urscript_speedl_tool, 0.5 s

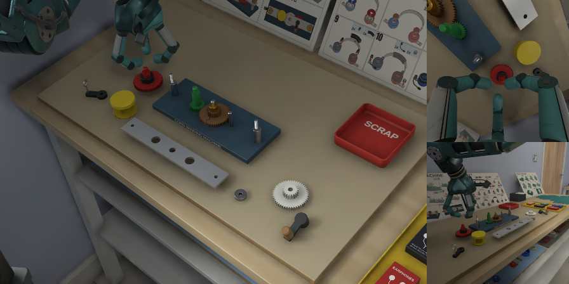R -206 803 996, 1 100 0, -94 1 35, 26, tips 0 -21 136, 18 11 136, -19 11 136. Base. Camera 894, -7 72 69, 100 9 0

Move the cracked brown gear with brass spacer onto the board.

speedl(in_tool([0.074, -0.204, -0.015, 0.00, -0.01, -0.20]), a=5)
rq_move(191)
set_thumb([0.000, -0.006, 0.000])
set_index([0.005, 0.003, 0.000])
set_middle([-0.005, 0.003, 0.000])
set_base([0.000, 0.000, 0.000])
